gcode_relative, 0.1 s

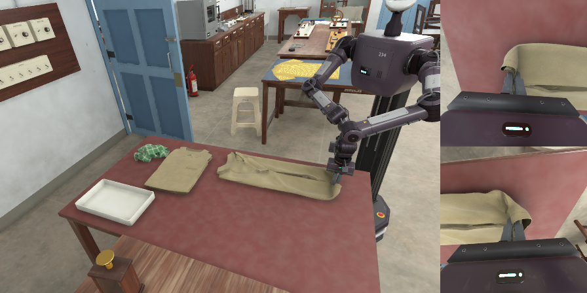R 435 140 71, 29 19 -94, -64 76 -4, 4. L 532 221 72, 2 -3 -100, 65 -76 4, 4. Base. Camera 1399 827 932, -35 -76 -55, -88 46 -7

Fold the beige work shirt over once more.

T1 G91 G1 X5.0 Y-7.1 Z6.9 A0.0 B0.0 C0.0 S6.4
T2 G91 G1 X5.4 Y-6.4 Z5.8 A0.0 B0.0 C0.0 S1.5
